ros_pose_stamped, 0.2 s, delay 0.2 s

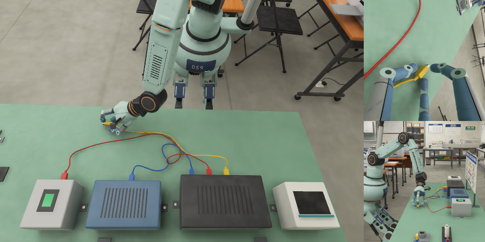R 392 -389 24, -3 -73 -68, -87 -31 37, 32, tips 0 -25 146, 20 12 146, -21 12 145. Base. Camera 806 -148 713, -53 6 -85, 2 100 6
pose: {position: {x: 0.3916, y: -0.3892, z: 0.0241}, orientation: {x: 0.786, y: -0.471, z: 0.190, w: 0.352}}
gripper: {position: 0.0317}
thumb: {thumb_x: 0.0000, thumb_y: -0.0248, thumb_z: 0.1461}
index: {index_x: 0.0199, index_y: 0.0115, index_z: 0.1458}
middle: {middle_x: -0.0206, middle_y: 0.0118, middle_z: 0.1455}
base: {forward: 0.0000, left: 0.0000, turn_left: 0.000}

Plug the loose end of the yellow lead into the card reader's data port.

pose: {position: {x: 0.3916, y: -0.3892, z: 0.0181}, orientation: {x: 0.786, y: -0.471, z: 0.191, w: 0.352}}
gripper: {position: 0.0202}
thumb: {thumb_x: 0.0000, thumb_y: -0.0172, thumb_z: 0.1465}
index: {index_x: 0.0146, index_y: 0.0082, index_z: 0.1463}
middle: {middle_x: -0.0155, middle_y: 0.0087, middle_z: 0.1469}
base: {forward: 0.0001, left: 0.0000, turn_left: 0.000}
